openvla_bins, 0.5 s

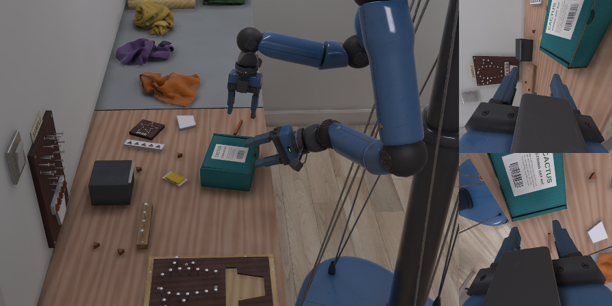R 37 -127 1946, -9 88 48, -97 -18 15, 60. L 69 0 1772, -89 22 41, 41 80 45, 60. Base. Camera 1173, -1 -82 -58

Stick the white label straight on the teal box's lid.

done
